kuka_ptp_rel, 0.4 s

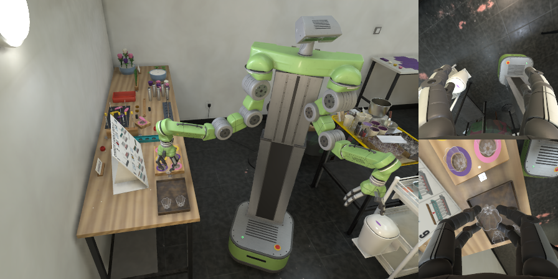R joints 52 3 57 49 53 -138 -97, 373 -573 144, 1 0 -100, -13 99 -1, 25, tips 19 -19 147, 18 22 147, -18 22 147, -18 -22 146. L joints 36 -42 92 63 61 -150 115, 352 394 188, 0 0 -100, 0 -100 0, 126, tips 18 74 147, 18 -74 147, -18 -74 147, -18 74 147. Torso joints 820. Base. Camera 1355 -56 1122, -78 -23 -58, -31 95 4

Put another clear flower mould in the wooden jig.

R: PTP_REL {A1 10.52, A2 -7.11, A3 5.66, A4 2.60, A5 1.51, A6 -2.59, A7 2.57}
R: GRIP(10.4)
L: PTP_REL {A1 -0.09, A2 0.15, A3 -0.05, A4 -0.13, A5 -0.04, A6 0.02, A7 0.06}
